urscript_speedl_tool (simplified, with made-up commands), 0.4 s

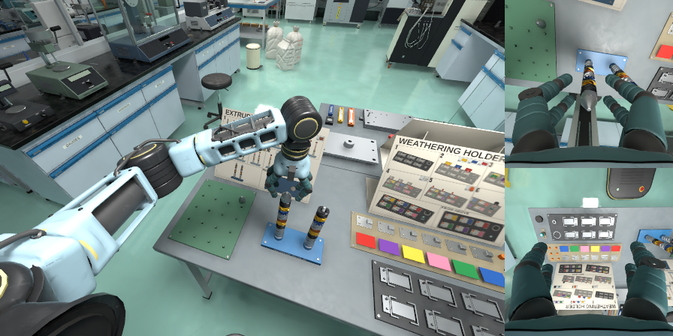R 501 255 72, 0 100 0, -95 0 32, 112, tips 19 -66 131, 19 66 131, -19 66 131, -19 -66 131. L 92 441 344, 0 100 0, 98 0 -19, 45, tips 19 30 131, 19 -30 131, -19 -30 131, -19 31 131. Base. Head 19 46. Camera 687, 0 72 69, 100 0 0

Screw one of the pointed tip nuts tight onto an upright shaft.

right: speedl(in_tool([0.000, 0.000, 0.000, 0.00, 0.00, 0.00]), a=5)
right: rq_move(0)
right: set_thumb([0.000, 0.000, 0.000])
right: set_index([0.000, 0.000, 0.000])
right: set_middle([0.000, 0.000, 0.000])
right: set_ring([0.000, 0.000, 0.000])
left: speedl(in_tool([0.002, 0.000, 0.000, 0.00, 0.00, -0.10]), a=5)
left: rq_move(154)
left: set_thumb([0.000, 0.000, 0.000])
left: set_index([0.000, 0.000, 0.000])
left: set_middle([0.000, 0.000, 0.000])
left: set_ring([0.000, 0.000, 0.000])
set_base([0.000, 0.000, 0.000])
set_head([0.00, 0.00])
